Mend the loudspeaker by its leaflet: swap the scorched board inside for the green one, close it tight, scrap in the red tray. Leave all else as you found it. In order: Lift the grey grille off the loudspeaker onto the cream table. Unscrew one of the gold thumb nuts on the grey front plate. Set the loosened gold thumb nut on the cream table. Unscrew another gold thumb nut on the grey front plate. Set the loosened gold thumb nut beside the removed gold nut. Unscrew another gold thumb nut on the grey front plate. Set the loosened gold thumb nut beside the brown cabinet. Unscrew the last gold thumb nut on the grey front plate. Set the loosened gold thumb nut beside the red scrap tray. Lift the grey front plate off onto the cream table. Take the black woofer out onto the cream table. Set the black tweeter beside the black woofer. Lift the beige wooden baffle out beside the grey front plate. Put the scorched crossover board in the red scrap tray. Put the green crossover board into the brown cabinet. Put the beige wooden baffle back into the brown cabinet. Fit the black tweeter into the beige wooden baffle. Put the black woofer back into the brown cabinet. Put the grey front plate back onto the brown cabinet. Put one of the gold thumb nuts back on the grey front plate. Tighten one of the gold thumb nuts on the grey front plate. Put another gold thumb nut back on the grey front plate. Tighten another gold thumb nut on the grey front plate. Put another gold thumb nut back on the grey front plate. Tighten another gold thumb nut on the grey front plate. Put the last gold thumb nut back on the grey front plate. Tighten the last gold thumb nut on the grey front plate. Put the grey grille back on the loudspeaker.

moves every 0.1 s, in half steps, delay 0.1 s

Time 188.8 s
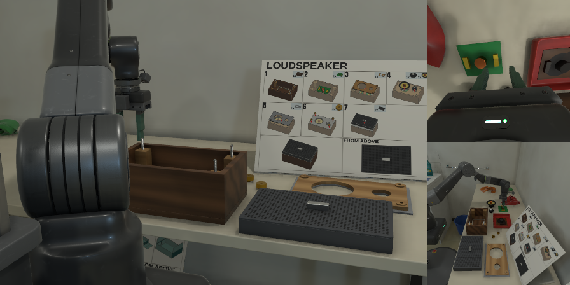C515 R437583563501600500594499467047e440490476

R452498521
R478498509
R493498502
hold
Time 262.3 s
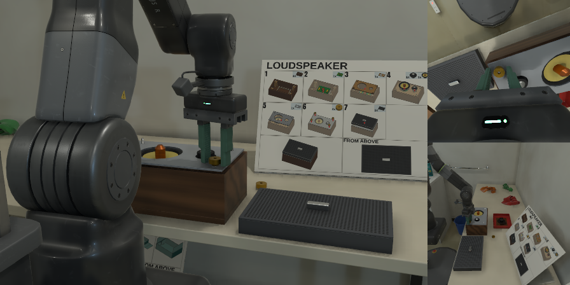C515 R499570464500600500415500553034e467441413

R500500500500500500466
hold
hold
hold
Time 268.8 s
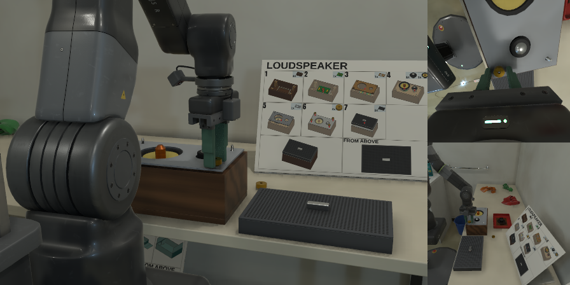C515 R499570464500600500530500595034e467441413

R501500498500388500500
R501498498500388500500
R500500500500390500500
R498500499500390500500
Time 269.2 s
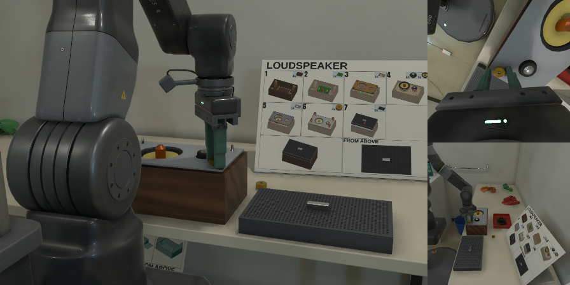C515 R499570464500600499442500581034e467441414

R498500499500396500500
R501498498502434501500
hold
hold
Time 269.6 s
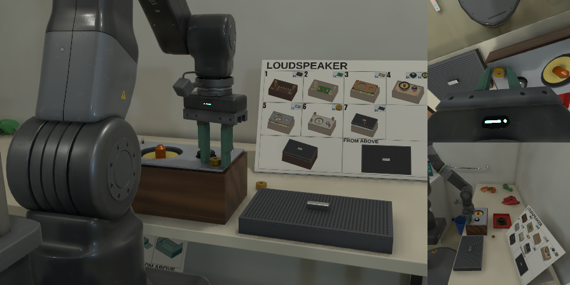C515 R500570464500600500415500553034e467441413

R498500499500500500466
hold
hold
hold
hold
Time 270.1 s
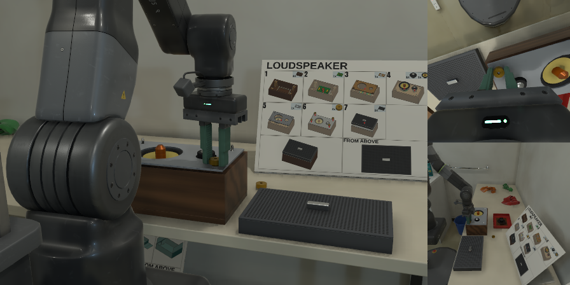C515 R499570464500600500415500553024e467441413

hold
R501498498500508500500
R501498498500544500500
R501498498500582500500
R501498498500600500500
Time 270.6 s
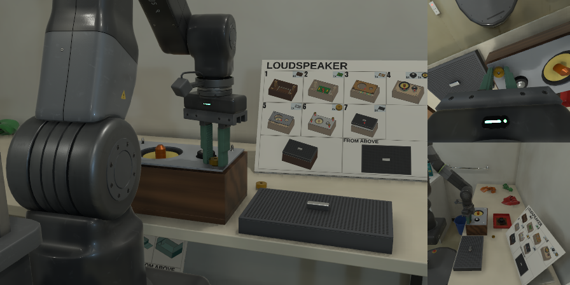C515 R499570464500600500435500576024e467441413

R501498498500602500500
R501498498500604500500
R501498498500604500500
R501498498500604500500
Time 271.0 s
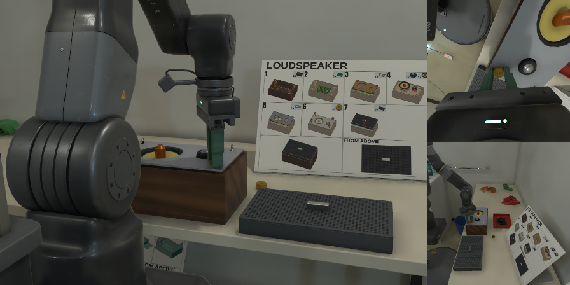C515 R499570464500600500496500600024e467441413

R501498498500604500500
R501498498500604500500
R501498498500604500500
R501498498500604500500
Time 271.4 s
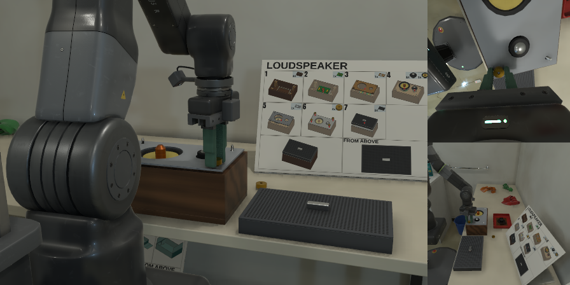C515 R499570464500600500567500575024e467441413

R501498498500604500500
R501498498500604500500
R501498498500604500500
R501498498500604500500
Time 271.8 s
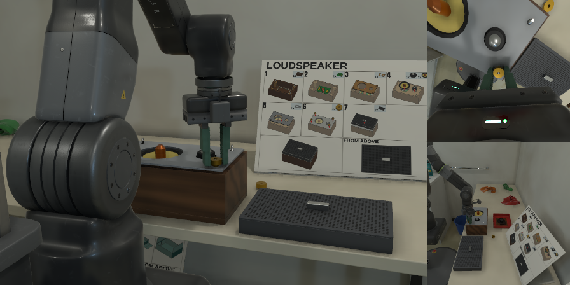C515 R499570464500600500600500497024e467441414

R501498498500604500500
R499498497500604500500
R499498497500604500500
R499498497500604500500
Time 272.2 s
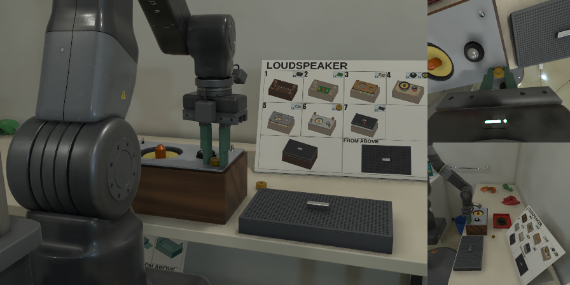C515 R499570464500600500577500436024e467441414

R501498498500604500500
R501498498500604500500
R501498498500598500514
R501498498500564500500
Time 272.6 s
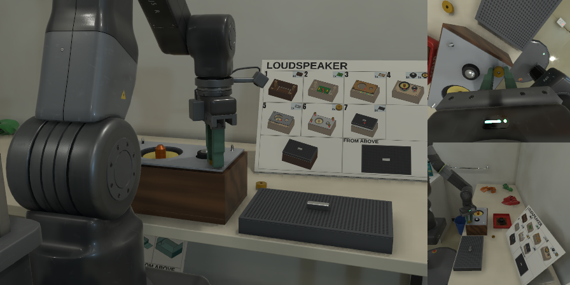C515 R499570464500600500512500401022e467441414

hold
hold
hold
hold
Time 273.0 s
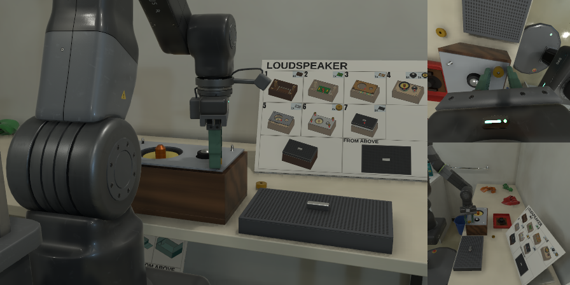C515 R499570464500600500493500400036e467441414

R500478500
R501458503500494500500
R510454514500482500505
R519464530500470500500
R529482544500464500500
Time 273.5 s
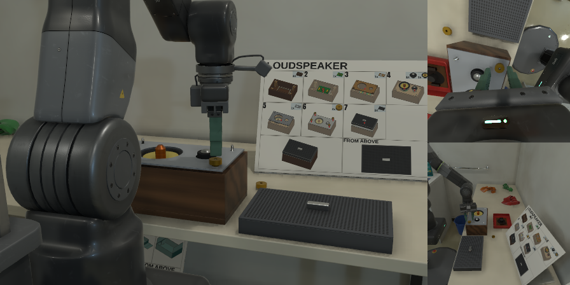C515 R501562466500600500501500400036e466440410

R533498550500464500500
R534504553500464500497
R534504553500464500500
R536504553500464500500
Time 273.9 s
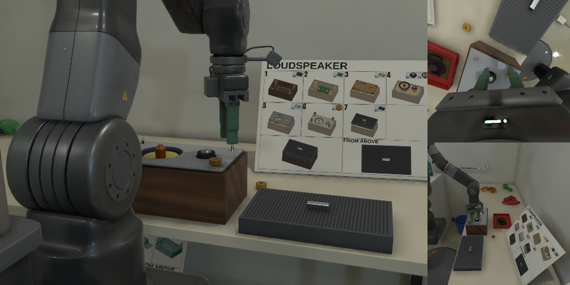C515 R509562478500600500531500405041e471443419

R536504553501464498500
R534502553503466499500
R534504553502466501500
R535508551500464500500
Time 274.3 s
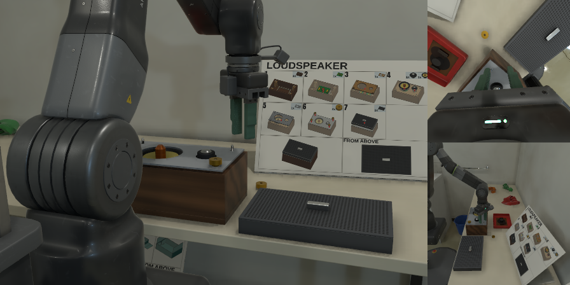C515 R517563490500600500555500417038e476448429

R531516549500464500500
R526530541501464498500
R520546528501466498500
R512556519502466501500
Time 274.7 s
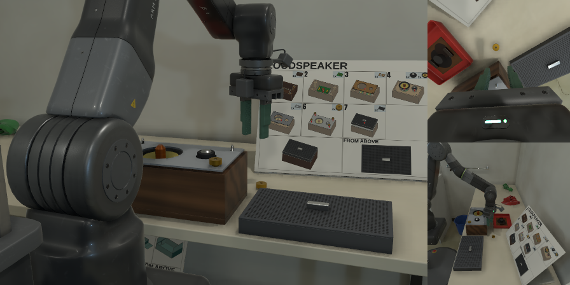C515 R522568499500600499573500432038e480454439

R510560514502464501500
R509560512500464500500
R509558512501466498500
R507552511503470499500
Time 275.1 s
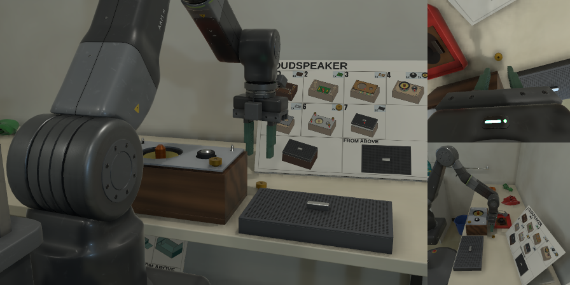C515 R524581502500600499589500453038e484461448

R505540508500476500500
R503522503500486500500
hold
hold
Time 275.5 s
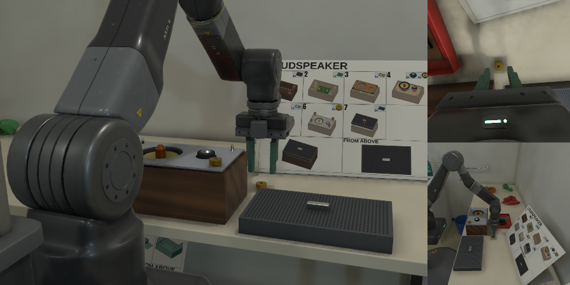C515 R526589504500600500594500467038e486464451

hold
hold
hold
R499512497
R499526497
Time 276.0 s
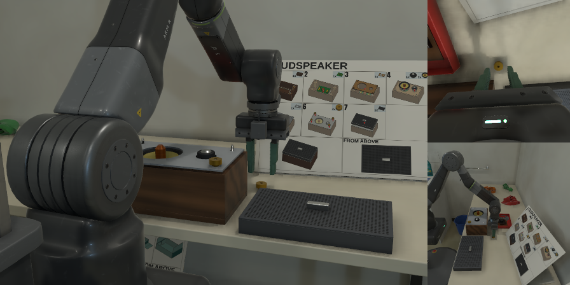C515 R526589503500600500594500467038e486465452

R499532497
R499530497
R499524497
R498516499
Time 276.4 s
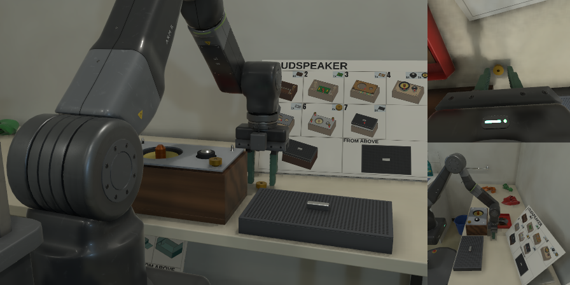C515 R525596503500600500594500467038e488468455

R498508499
hold
hold
R501498498500500500462
hold
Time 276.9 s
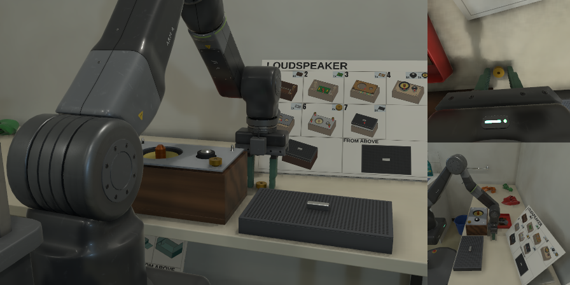C515 R525597503500600500594500467038e488468455

hold
hold
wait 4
R498480499500490500500
R498462499500480500500
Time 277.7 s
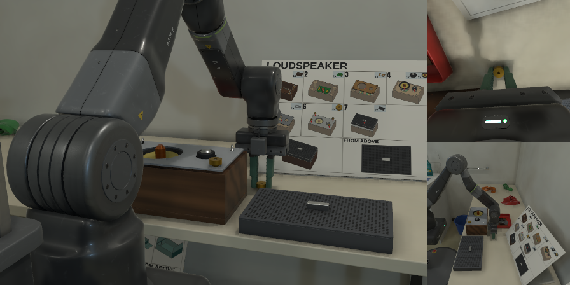C515 R525597503500600500595500468022e488468455

R497452497500472500500
R496452494500466500500
R494452494500464500500
R492452493500462500500
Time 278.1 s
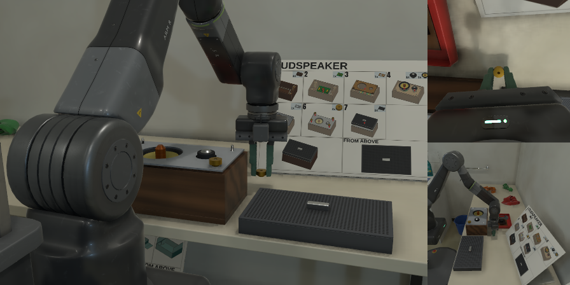C515 R525587503500600500599500489022e485462449

R492452493500462500500
R492452493500464500500
R494452494500464500500
R492452493500464500500
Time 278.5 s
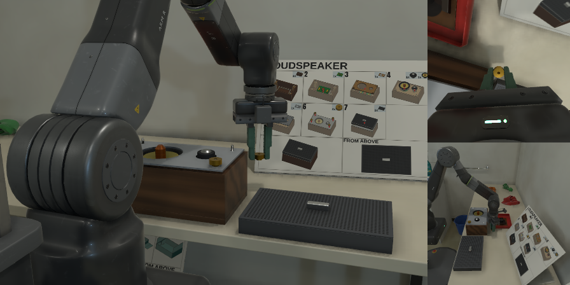C515 R523577502500600500599500517022e482457444

R492452493500464500500
R489454490500462500500
R484456486500462500500
R479462482500464500500
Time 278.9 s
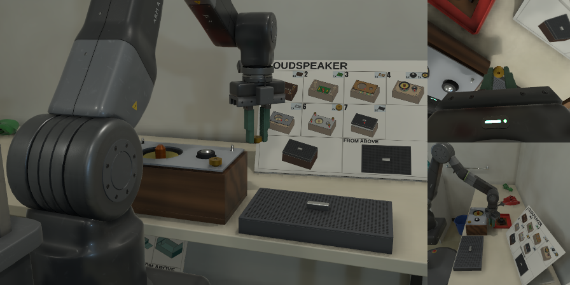C515 R521566500500600500588500547022e479453437

R472472477500464500500
R466480471500464500500
R464486470500464500500
R465492468500464500500
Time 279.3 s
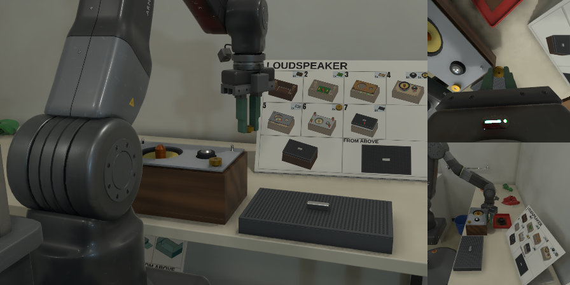C515 R514562494500600500573500569022e474448431

R466494471500466500500
R469494474499470502500
R483496483499482502500
R494498494500494500500
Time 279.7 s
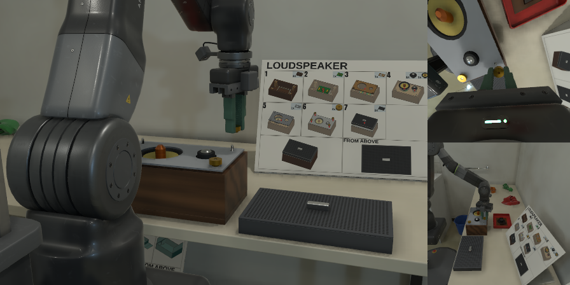C515 R509561489500600500557500582022e471446426

hold
hold
R501516498
R501534498
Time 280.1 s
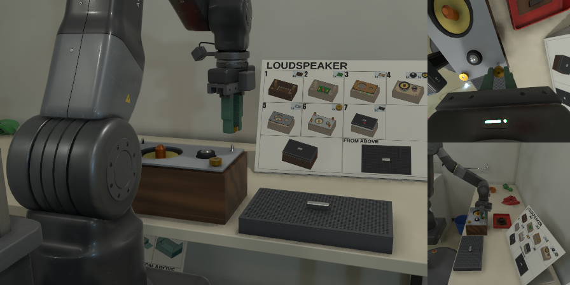C515 R509562489500600500557500582022e472446427

R499532497
R499520497
R499512497
R501512498
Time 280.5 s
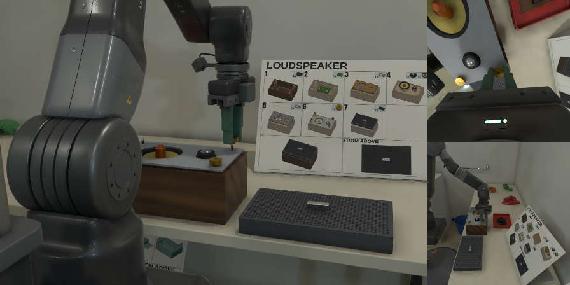C515 R509568489500600500557500582022e473448430

R501514498
R499512497
R499508497
hold
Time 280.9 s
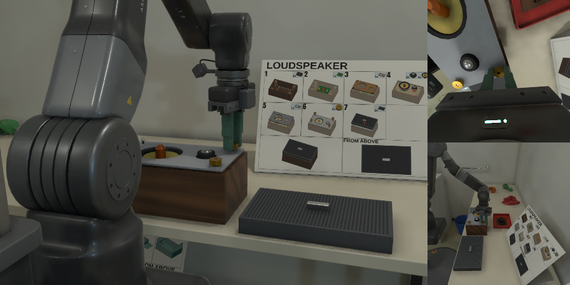C515 R508570489500600500557500582022e473448431

hold
R501504498500542500500
R501504498500584500500
R501502498500602500500
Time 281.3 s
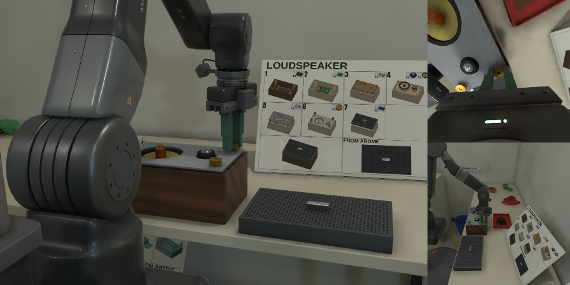C515 R508570489500600500584500555022e473448431

R501502498500602500500
R501502498501602498500
R501502498500604500500
R501502498500604500500
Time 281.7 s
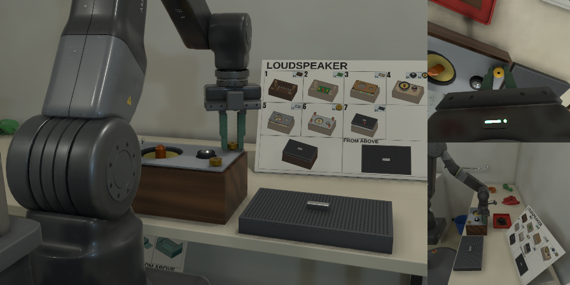C515 R508570489500600500598500482022e473448431

R501502498500604500500
R501502498500604500500
R501502498500602500500
R501502498500602500500
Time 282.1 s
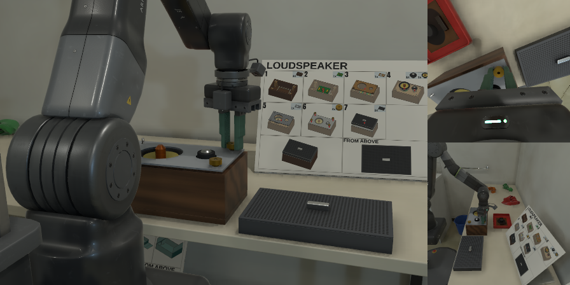C515 R508570489500600500567500426022e473448431

R501502498500604500500
R501502498500604500500
R501502498500604500500
R501502496500604500500
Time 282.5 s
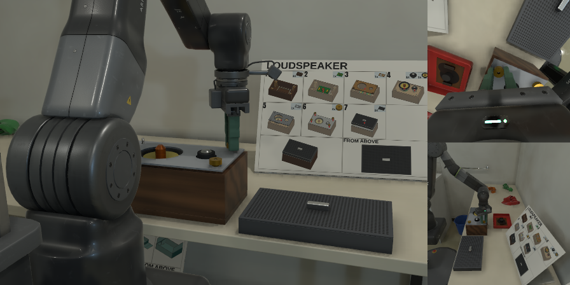C515 R508570489500600500488500401022e473448431

R501502496500602500500
R501502496500602500500
R501502496500604500500
R501502496500604500500
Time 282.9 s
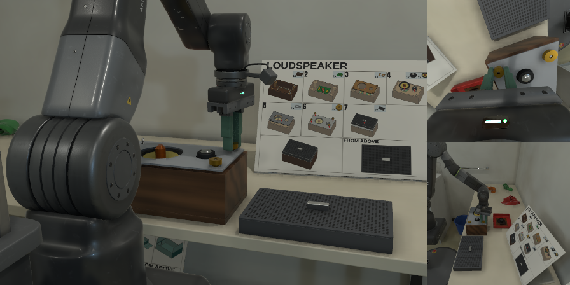C515 R508570489500600500423500436022e473448431

R501502496500604500500
R501502496500604500500
R501502496500596500514
R501502496500560500512
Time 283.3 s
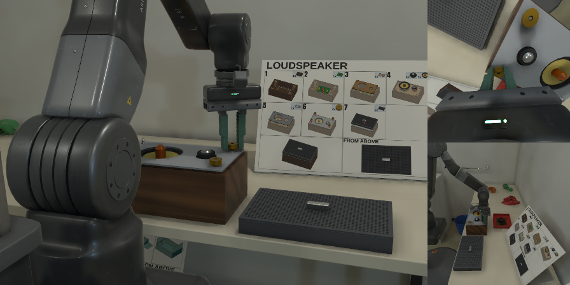C515 R508570489500600500400500500022e473448431

R501502496500524500500
hold
R499498497500494500500
R499498497500454500500
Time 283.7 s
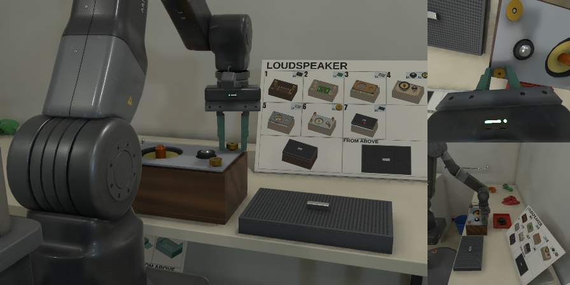C515 R509570489500600500400500499034e473448431

R498498499500412500500
R500500500500392500500
R501498498500390500500
R499498497500390500500
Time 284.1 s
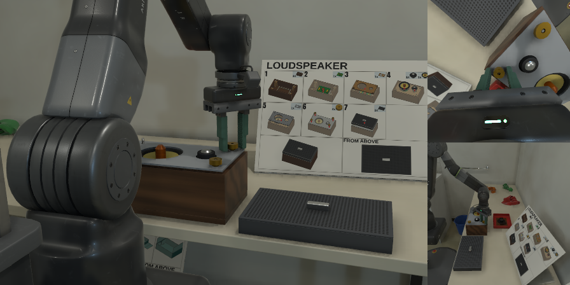C515 R509570489500600500423500436034e473448431

R499498497500390500500
R498500499500388500500
R501500498500388500500
R499498497500390500500
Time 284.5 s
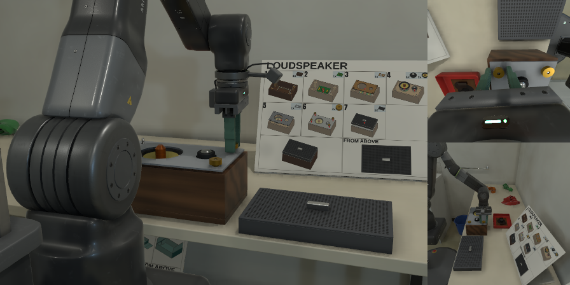C515 R509570489500600500505500400034e473448431

R499498497500390500500
R498498499500390500500
R501500498500390500500
R501500498500388500500
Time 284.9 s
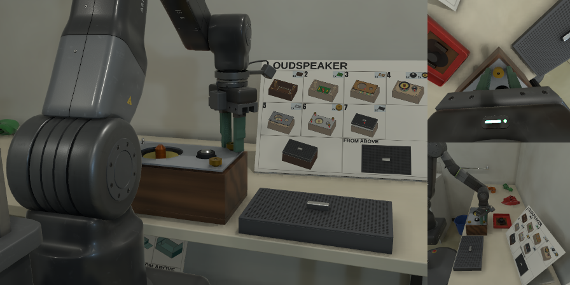C515 R509570489500600500576500435034e473448431

R499498497500388500500
R498498499500390500500
R498498499500390500500
R501500498500388500500
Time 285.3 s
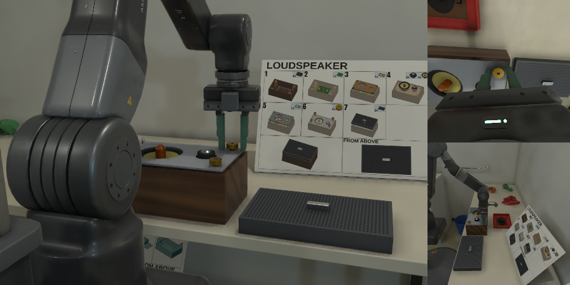C515 R508570489500600500600500501034e473448431

R501498498500388500500
R499498497500390500500
R499498497500390500500
R499500497500390500500
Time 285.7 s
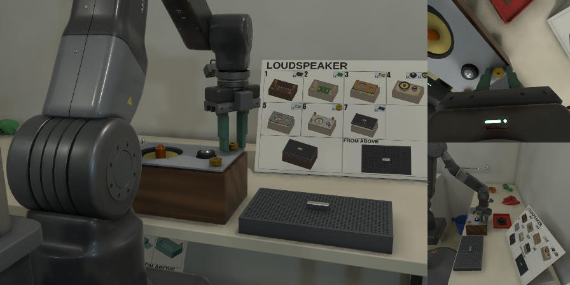C515 R509570489499600500559501581034e473448431

R501500498501390498500
R498498499501388498500
R498498499500388500500
R499498497500390500500
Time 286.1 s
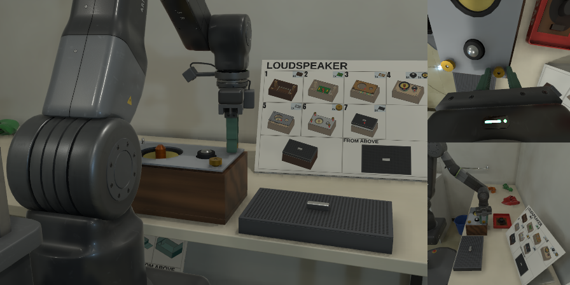C515 R508570489500600500481500598034e473448432

R501500498500390500500
R501498498500388500500
R501498498500396500500
R499498497502436501500
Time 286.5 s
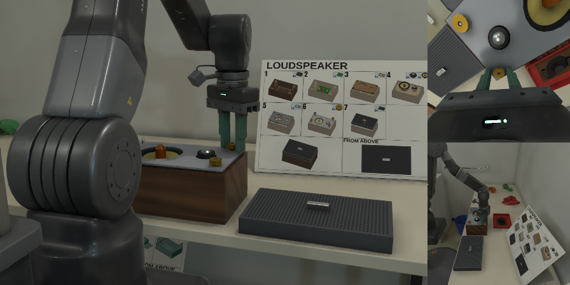C515 R509570489500600500422500562034e473448431

R499500497500476500500
R499498497500496500500
R498498499500500500466
hold
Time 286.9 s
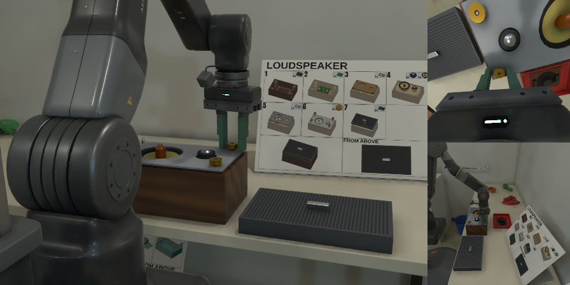C515 R509570489500600500416500554034e473448431

hold
hold
hold
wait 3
R501500498500546500500
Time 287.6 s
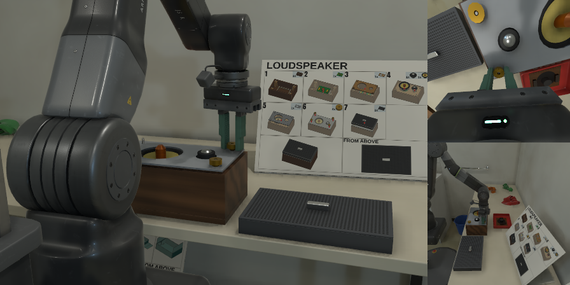C515 R508570489500600500416500554024e473448431

R501500498500592500500
R501500498500610500500
R501500498500610500500
R501500498500610500500
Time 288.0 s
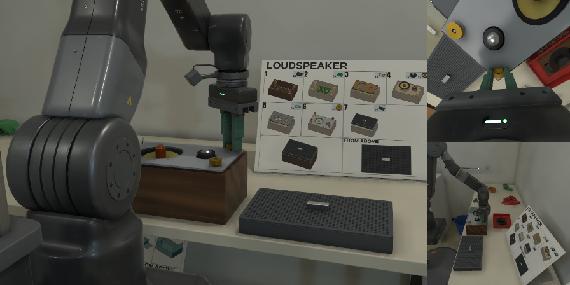C515 R508570489500600500474500597024e473448432

R501500498500612500500
R501500498500612500500
R501498498500610500500
R501498498500610500500
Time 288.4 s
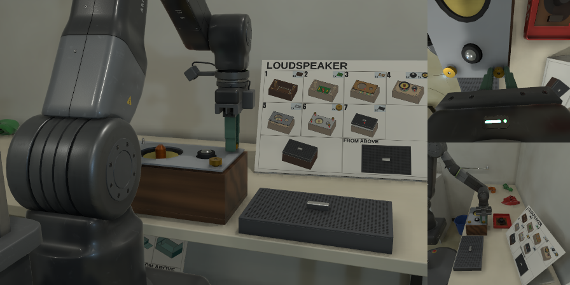C515 R508570489500600500553500585024e473448431

R501498498500612500500
R501498498500612500500
R501498498500610500500
R501498498500610500500
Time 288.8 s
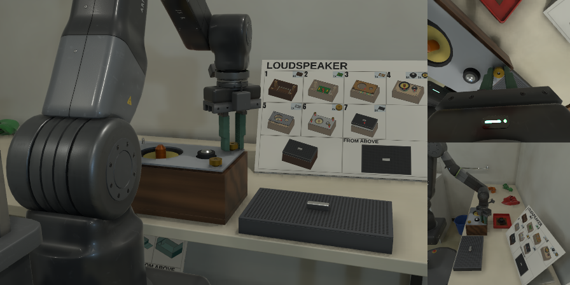C515 R508570489500600500598500519024e473448431

R501498498500612500500
R501498498500612500500
R501498498500610500500
R501498498500610500500
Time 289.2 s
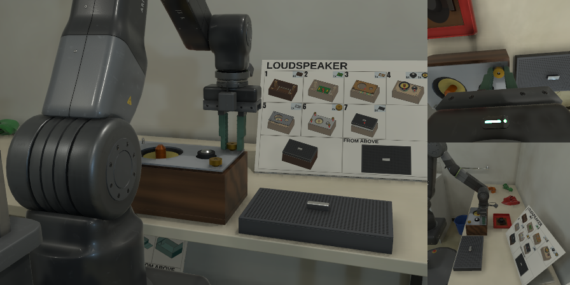C515 R508570489500600500581500441024e473448431

R501498498500610500500
R501498498500612500500
R501498498500612500500
R501498498500610500500
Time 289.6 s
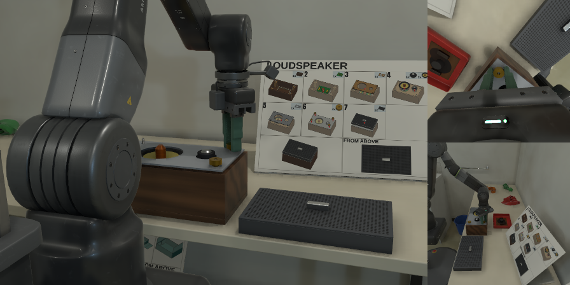C515 R508570489500600500521500402024e473448431

R501498498500610500500
R501498498500612500500
R501498498500612500500
R501498498500610500500
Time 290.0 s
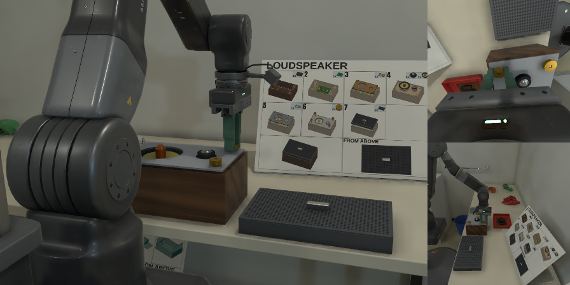C515 R508570489500600500435500424024e473448431

R501498498500610500500
R501498498500610500500
R501498498500604500515
R501498498500566500511
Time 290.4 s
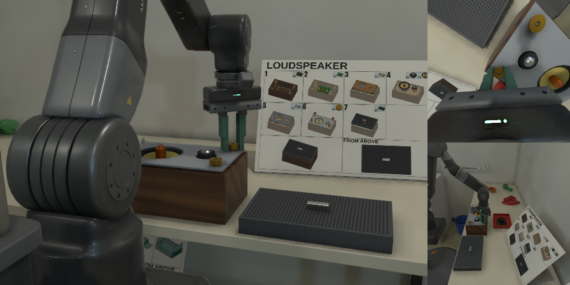C515 R508570489500600500400500494024e473448431

R501498498500524500500
hold
R499498497500492500500
R499498497500454500500
